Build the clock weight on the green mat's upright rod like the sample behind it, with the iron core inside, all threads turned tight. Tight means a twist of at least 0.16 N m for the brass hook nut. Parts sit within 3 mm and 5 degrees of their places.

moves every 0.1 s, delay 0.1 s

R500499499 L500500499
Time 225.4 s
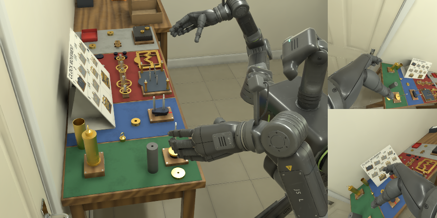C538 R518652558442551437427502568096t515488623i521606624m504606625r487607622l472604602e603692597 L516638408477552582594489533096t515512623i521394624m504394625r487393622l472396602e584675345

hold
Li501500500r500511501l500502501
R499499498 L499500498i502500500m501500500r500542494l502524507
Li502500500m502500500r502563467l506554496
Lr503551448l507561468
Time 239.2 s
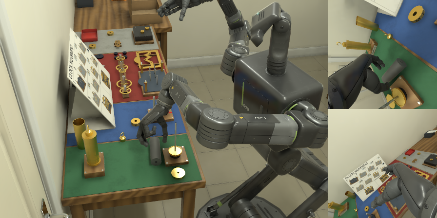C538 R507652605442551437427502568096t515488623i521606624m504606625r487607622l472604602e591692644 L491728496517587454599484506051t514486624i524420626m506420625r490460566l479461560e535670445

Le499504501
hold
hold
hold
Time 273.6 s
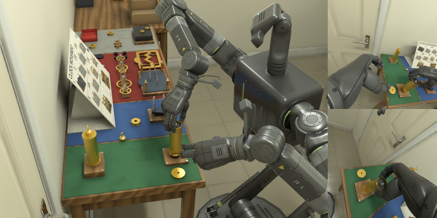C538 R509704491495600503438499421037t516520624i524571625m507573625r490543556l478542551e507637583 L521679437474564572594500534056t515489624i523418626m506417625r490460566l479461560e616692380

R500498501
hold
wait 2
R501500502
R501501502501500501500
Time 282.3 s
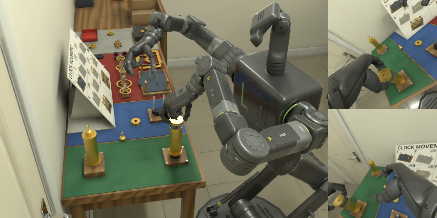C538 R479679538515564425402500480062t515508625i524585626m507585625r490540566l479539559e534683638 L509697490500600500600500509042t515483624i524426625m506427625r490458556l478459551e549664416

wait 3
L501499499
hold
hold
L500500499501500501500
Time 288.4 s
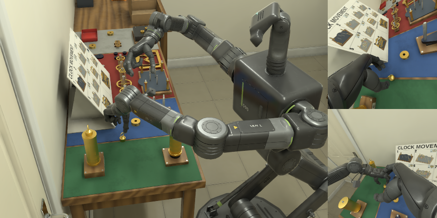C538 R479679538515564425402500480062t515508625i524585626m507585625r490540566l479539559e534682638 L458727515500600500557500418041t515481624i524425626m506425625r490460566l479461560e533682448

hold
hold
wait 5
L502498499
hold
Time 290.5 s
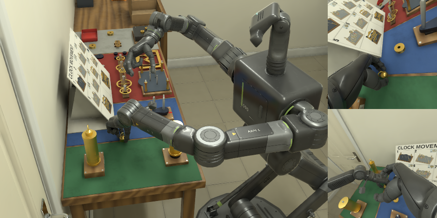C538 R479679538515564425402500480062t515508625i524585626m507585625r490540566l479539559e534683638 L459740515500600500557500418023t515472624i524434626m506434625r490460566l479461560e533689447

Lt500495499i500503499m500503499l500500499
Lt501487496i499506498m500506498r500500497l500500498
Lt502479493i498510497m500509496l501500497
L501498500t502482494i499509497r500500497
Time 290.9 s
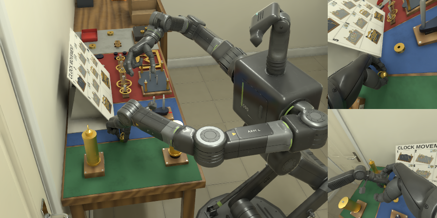C538 R479679538515564425402500480062t515508625i524585626m507585625r490540566l479539559e534683638 L459740515500600500557500418016t515469624i524438625m506436625r490460564l479461558e533689447

L501493500r500500497l501499497
L502487499500499500500t501485495r500500497
L504480498500496500500t501486495m499508497r500500497l500500498
L507475496500492500500t501486496i498507498r500500497l500500498
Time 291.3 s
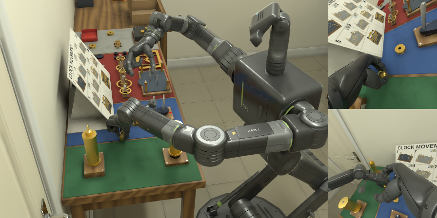C538 R479679538515564425402500480062t515508625i524585626m507585625r490540566l479539559e534683638 L459737515500600500558500419016t516468624i524439625m506437625r490460561l479460555e533688447

L510468495500487500500t501487496m500507498l500500498
L512462494500483500500r500499497l500499498e507464485
L514457494500480500500l500499498e509456487
L515456494500479500500t501488496i499506498e510458490
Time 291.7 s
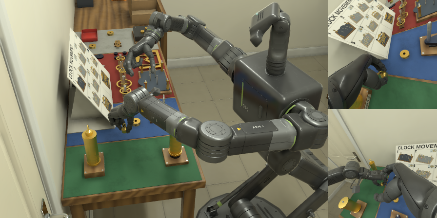C538 R479679538515564425402500480062t515508625i524585626m507585625r490540566l479539559e534683638 L462725513500600500572500430016t515469624i524438625m506437625r491460558l479460553e534679441

L515455494500479500500m499506497r499499499l500499499e511461493
L514455493500479500500t500489497l500499499e512461497
L515455493500479500500r499498499
L517456493500479500500t501487496
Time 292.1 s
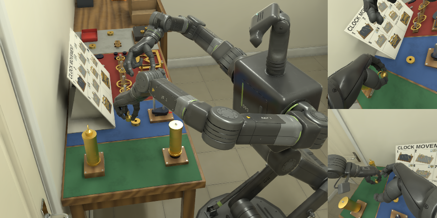C538 R479679538515564425402500480062t515508625i524585626m507585625r490540566l479539559e534683638 L468709511500600500588500453016t515469624i524438625m506437625r490459556l478458551e538663438

L522463490500479500500
L528470487500479499500t501486496i499506498m500506498
L538482482500479499500e522469488
L546492478500479500500e525471484
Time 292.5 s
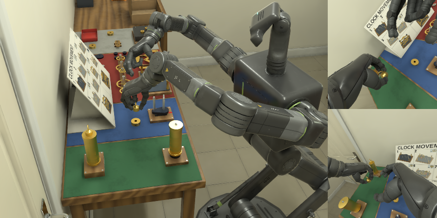C538 R479679538515564425402500480062t515508625i524585626m507585625r490540566l479539559e534683638 L476695507500600500598500479016t515469624i524438625m505437625r490457556l478458551e544649436

L551498475500479500500i499507498m500507497e527474481
L553500475500479499500e527477483
L550500477500481499500e525480486
L544501480500483499500e521483490
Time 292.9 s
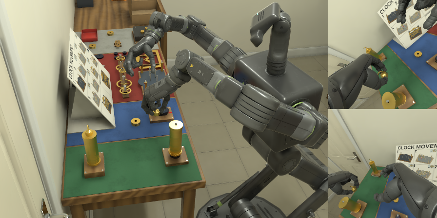C538 R479679538515564425402500480062t515508625i524585626m507585625r490540566l479539559e534683638 L495695498500600500600500506016t515468624i524438625m506437625r490457556l478458551e555639429

L535501483500488499500
L526501487500492499500t500488496i499506498
L517502492
L510503495
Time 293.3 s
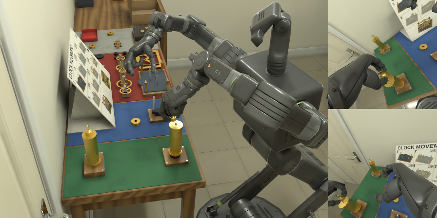C538 R479678538515564425402500480062t515508625i524585626m507585625r490540566l479539559e534683639 L507695492499600501598500521016t515469624i524438625m506437625r490457556l478458551e562634424

L505503497
L503502498t501486496
hold
hold
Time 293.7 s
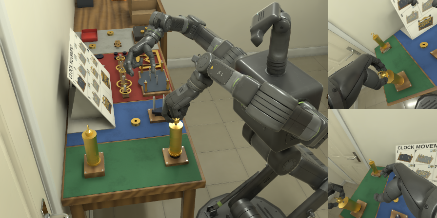C538 R479679538515564425402500480062t515508625i524585626m507585625r490540566l479539559e534683639 L509696491500600500598500521016t515469624i524439625m506437625r490457556l478458551e563634423

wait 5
L500500499
hold
hold
hold
L501500500499499501500
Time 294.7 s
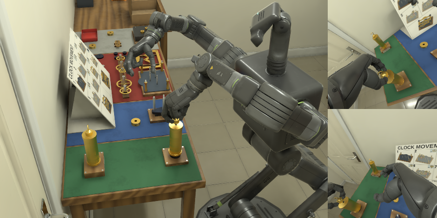C538 R479679538515564425402500480062t515508625i524585626m507585625r490540566l479539559e534683639 L509697491500600500598500521016t515469624i524438625m506437625r490457556l478458551e563634423

L501501500499499502500
L501502500499500502500
hold
L501501500499500501500
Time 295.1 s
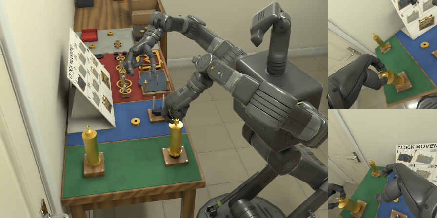C538 R479679538515564425402500480062t515508625i524585626m507585625r490540566l479539559e534683639 L509697491498600499598502522016t515469624i524438625m506437625r490457556l478458551e563634424

L501501500
L501503500
L501504499
hold
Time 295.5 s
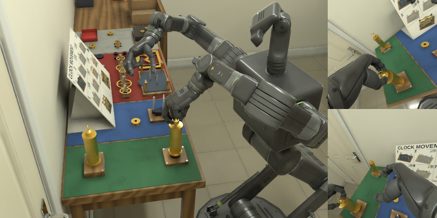C538 R479678538515564425402500480062t515508625i524585626m507585625r490540566l479539559e534683639 L509698492497600498597503522016t515469624i524438625m506437625r490457556l478458551e562634424

L501502499
hold
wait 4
L500500499
L500500498501502500500
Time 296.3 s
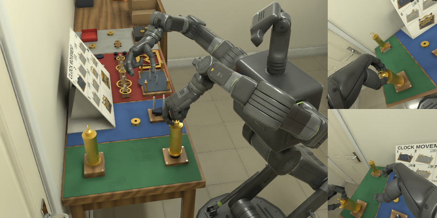C538 R479678538515564425402500480062t515508625i524585626m507585625r490540566l479539559e534683639 L509699491498600498597503522016t515469624i524439625m506437625r490457556l478458551e562634424

L500500498501511499500
L500500498501523497500
L500500498501538497500e507524467
L500500499501549498500
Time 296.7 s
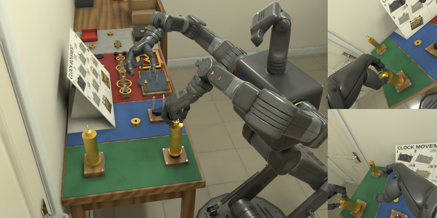C538 R479678538515564425402500480062t515508625i524585626m507585625r490540566l479539559e534683639 L509699491500600499600500503016t515469624i524439625m506437624r490457556l478458551e562637420

L501500499501553500500
L500500499501553501500
L500500499501553501500e490552479
L500500499500553501500
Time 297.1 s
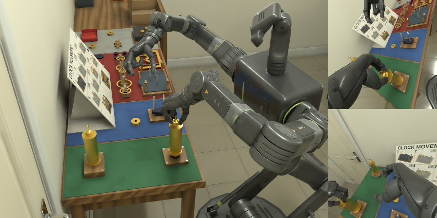C538 R479678538515564425402500480062t515508625i524585626m507585625r490540566l479539559e534683639 L509699491501600500579500439016t516469624i524439625m505438624r490457556l478458551e564651406

L500500499500554500500
L500500500500556500500
L500500500500556500500t498486496i498507498m501506498
L500500500500556500500
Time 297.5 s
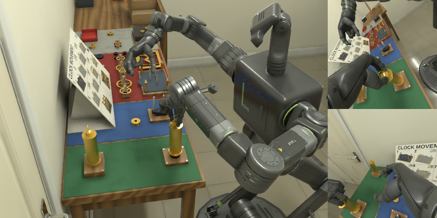C538 R479678538515564425402500480062t515508625i524585626m507585625r490540566l479539559e534683639 L509699491500600500520500402016t517469624i524439625m506438624r490457556l478458551e557668405

L500500500500556500500e469514535
L501500500500557500500e470504540
L501500500500556500500t498487496i499506498m500505498e473498543
L501500500499556500500e476488546
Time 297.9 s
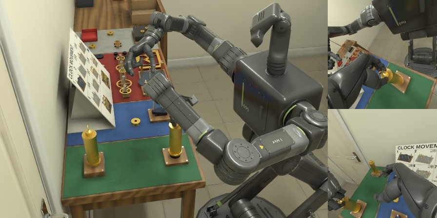C538 R479679538515564425402500480062t515508625i524585626m507585625r490540566l479539559e534683639 L509699491500600501450500414016t516469624i523438625m507438624r490457556l478458551e545675417

L501499500499548500500t497488496m500504498e483482540
L501499500499539500500e489480533
L501499500499525500500t497487496m499505498
Lt498486496i499507498m499506498
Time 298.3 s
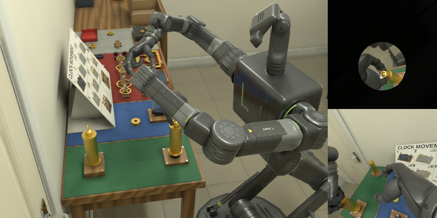C538 R479679538515564425402500480062t515508625i524585626m507585625r490540566l479539559e534683638 L509699491500600501410501456016t516469624i523438625m507437624r490457556l478458551e539670431

Lt499485496i499508498m500507498
hold
hold
L502499500499498500500t499491497i499504498m500504498
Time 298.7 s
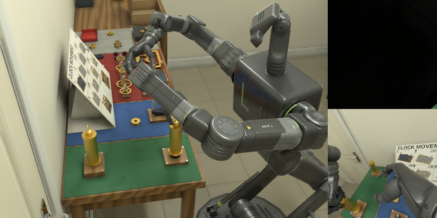C538 R479679538515564425402500480062t515508625i524585626m507585625r490540566l479539559e534683638 L509699491500600501408500461016t515468624i524438625m507437625r490457556l478458551e538669434

L502499500499495500500t500498500i500501500m499501500
L502499500500485500500t500501500i500499500m499499500e506496488
L501499500500473500500t500501500i500498500m500498500
L501499499499457500500t500501500i500498500m500498500
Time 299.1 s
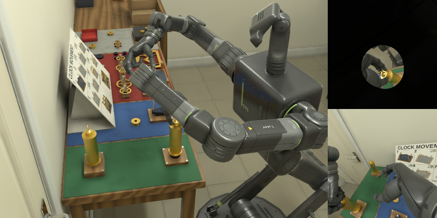C538 R479679538515564425402500480062t515508625i524585626m507585625r490540566l479539559e534683638 L509699491500600501413501450019t515471625i524437625m506436625r490457556l478458551e539669432

L502499499499445500500t500502500i500498500m500497500e526494456
L502498499500439500500t500505500i500495500m500496500r500501502l500501502
L502498499500437501500m500496500r500501504l500501503e537483456
L502499499500437500500r501503505l501502506e540476463
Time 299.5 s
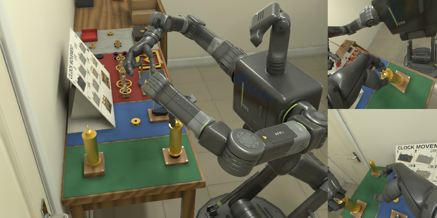C538 R479678538515564425402500480062t515508625i524585626m507585625r490540566l479539559e534683639 L509699491500600499466500406027t515474624i524433625m506432625r490458557l478459552e547666417

L502498500500438501500r500501506l500501504
L502499500501442501500l500500503e538457486
L501498500501446501500r500499503l500500502
L501499499501449500500r500500502
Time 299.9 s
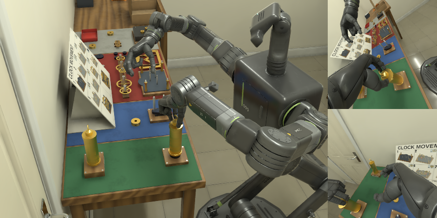C538 R479678538515564425402500480062t515508625i524585626m507585625r490540566l479539559e534683639 L509699491500600500544499410030t515476624i524431625m506430625r490460563l478460557e562655406

L501499500500450500500r500500502l501500501e526442526
L502499500500451500500l501500501
L501498500500450500500r500500501
L501498500500449500500e512453554
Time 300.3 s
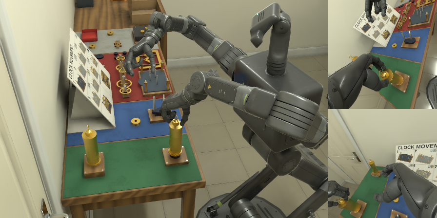C538 R479679538515564425402500480062t515508625i524585626m507585625r490540566l479539559e534683639 L509700491501600500590499456030t515476624i524431625m506430625r490459566l479460559e572634414

L500499499500446500500l500501501e499467553
L500499499500441500500e482487545
L500499499500438500500e467504538
L500500499500437500500e466507543
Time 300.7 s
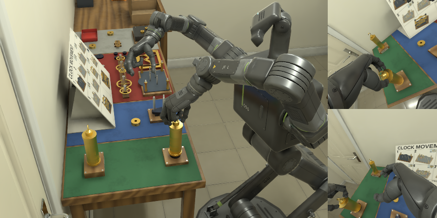C538 R479678538515564425402500480062t515508625i524585626m507585625r490540566l479539559e534683639 L509699491500600500596500527030t515476624i524431625m506430625r490460566l479461560e573621432

L500500499500437500500e469508546
L501500500500436500500t500499500e462520538
L502500501500443499500t500498500i500501500e458532522
L502500500500454499500t500492498i499504499m500503499r500500499l500500499e460538509
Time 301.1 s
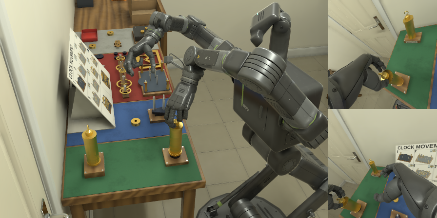C538 R479678538515564425402500480062t515508625i524585626m507585625r490540566l479539559e534683638 L509699491499600500546501589030t515476624i524431625m506430625r490460566l478461560e561625447

L501501498500469499500t500495500i500505500m500504500r500500501l501500500e472530504
L501500498500483499500m500504500r500500501
Lt500503501i500503501m500504501
Li500503500m500504500
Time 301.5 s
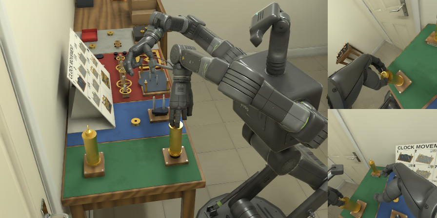C538 R479679538515564425402500480062t515508625i524585626m507585625r490540566l479539559e534683638 L509699491500600500510500599022t515472625i524435625m506434625r490460566l479461560e550635450

L502500500501507500500t501493498i499503499m500502499r500500499l500500499
L501500499501518500500t502481495i499507497m500506497r500500497l500500498
L501499499501533500500t502474492i498511497m500509496l500500497
L501499498500546500500t501481494i499509497m500507497r500500497
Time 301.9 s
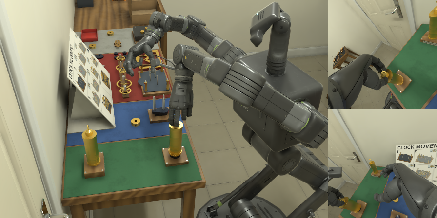C538 R479679538515564425402500480062t515508625i524585626m507585625r490540566l479539559e534683638 L509699491500600500524500597016t516469624i523438625m506438624r490460565l479461558e550635448

L501499498500555501500t501481493i499510497m499507497r500500497l501499497e513502460
L500499498500557501500t501482494r500500497
L500499499500558500500t501483494i498509497r500500497l501499498
L500499499500558500500t501484495i498508497m500506498r500500497l500500498e515521448
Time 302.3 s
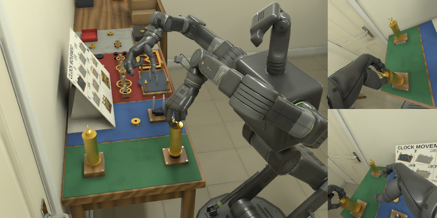C538 R479678538515564425402500480062t515508625i524585626m507585625r490540566l479539559e534683638 L509699491500600500581500559015t516468624i524438625m506438624r490460561l479460555e554636434

L500499499501558500500t500485495m500505498l500500498
L500499499501558500500t500486496i499507498r500499497l500500498
L500499499501557500500l500499498e512537457
L500499499501556501500t500487496m501504498
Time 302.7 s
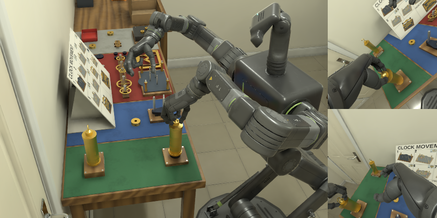C538 R479678538515564425402500480062t515508625i524585626m507585625r490540566l479539559e534683638 L509699491501600500599499486016t515469624i523438625m505438624r490459558l479460552e560646414

L500499499501555501500r499499499l500499499
L500499500501554500500m500504499l500499499e494546484
L500499500500554500500t500488496r500499499e484550495
L500499500500555500500r500499499
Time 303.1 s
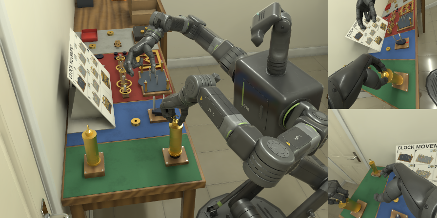C538 R479679538515564425402500480062t515508625i524585626m507585625r490540566l479539559e534683639 L509699491501600500565499424016t515469624i524438625m506438624r490458557l478459551e561661404

L501499500500557500500
L501499499501558500500
L501499500501558500500e470516532
L501499500500558500500e470504538
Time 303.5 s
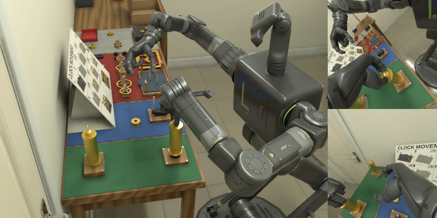C538 R479679538515564425402500480062t515508625i524585626m507585625r490540566l479539559e534683639 L509699491500600500498500400016t515469624i524438625m506438625r490458556l478458551e552676409

L501499500500559500500
L501499500499558500500e475486545
L502499500499555500500e481476543
L502498500499546500500e489469536
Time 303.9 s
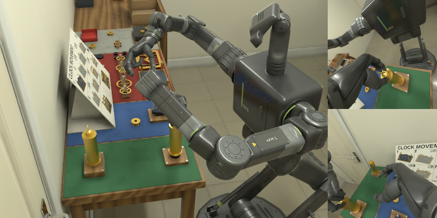C538 R479679538515564425402500480062t515508625i524585626m507585625r490540566l479539559e534683638 L509700491500600501429501429016t515469624i524438625m506438625r490458556l478458551e541677424

L502498500499533500500e493476528
L502498499499518500500t500486496r500499500
hold
hold
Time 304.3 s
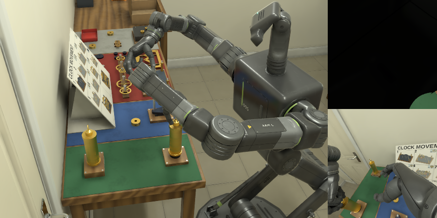C538 R479679538515564425402500480062t515508625i524585626m507585625r490540566l479539559e534682639 L509699491500600501408501461016t515469624i524438625m506438625r490457556l478458551e538668434

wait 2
Lt500488497
hold
L503498500
Lt500489496i499506498
Lt500489497m500503499
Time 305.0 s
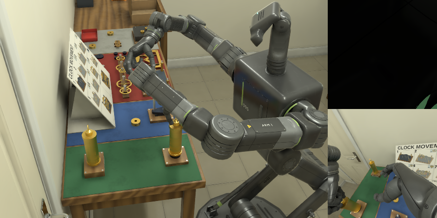C538 R479679538515564425402500480062t515508625i524585626m507585625r490540566l479539559e534682639 L509699491500600500408500461016t515469624i524438625m506438625r490457556l478458551e538668434

Lt500489497i499505499
hold
Lt500490497i499504499
Lt500496499i500502499m500501499
L502499499500497500500t500501500i500500499m500499500
L502499499500487500500i500499500
L502499499500475500500t500501500i500498500m500498500
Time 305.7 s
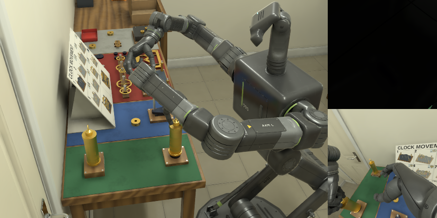C538 R479679538515564425402500480062t515508625i524585626m507585625r490540566l479539559e534682639 L509699491501600500409500459019t515471624i524438625m506437625r490457556l478458551e538668434

L501499499500460501500t500502500i500497500m500497500e516498467
L501499499500448501500t500504500i500495500m500495500e525494457
L502499499500440500500t501504500i500495501m500495501r500500503l500501501e532489453
L502498499501439500500r500501504l500502505
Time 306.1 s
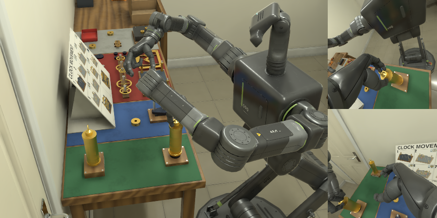C538 R479679538515564425402500480062t515508625i524585626m507585625r490540566l479539559e534683638 L509700491500600499444499417026t514475624i523434625m506433625r490457556l478458551e544668422

L502499500501438500500i500498500r500504505l500501504e540476462
L501498500501438501500r500502506l501501506
L501498500500441501500m501499500r500500504
L501499500500444501500r500499503l501501504e534453497
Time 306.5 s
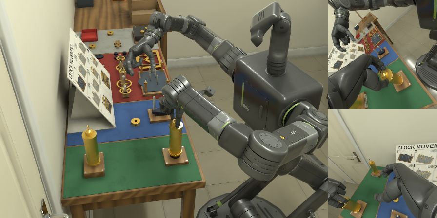C538 R479678538515564425402500480062t515508625i524585626m507585625r490540566l479539559e534683639 L509699491501600500522499403031t515477624i523431625m506431625r490460563l479460557e558659408

L501499500500448501500r500500502l500500502
L501499500501450500500l500500501e528441523
L502498500501452500500
L501498499500451500500
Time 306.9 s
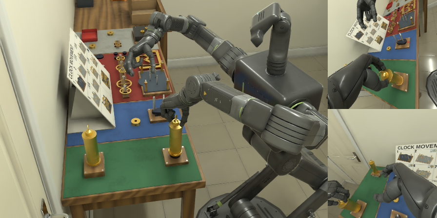C538 R479678538515564425402500480062t515508625i524585626m507585625r490540566l479539559e534683639 L509699491500600500579500438031t515477624i523431625m507430625r490459565l479461559e570640410

L501499499500449500500
L500499499500446500500e504463555
L500499499500442500500e487483547
L500499499500439500500e469502538
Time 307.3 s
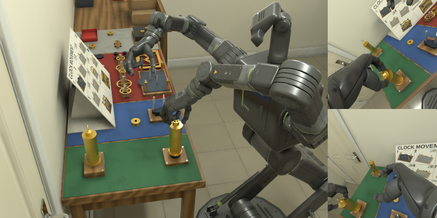C538 R479679538515564425402500480062t515508625i524585626m507585625r490540566l479539559e534683639 L509699491501600500600499501031t515477624i523431625m507430625r490459566l479461559e575622427

L500500499500437500500e465507540
L500500499500437500500e470506547
L501500500500437500500e465515542
L502499501500442500500t500498500m500501500e459529526
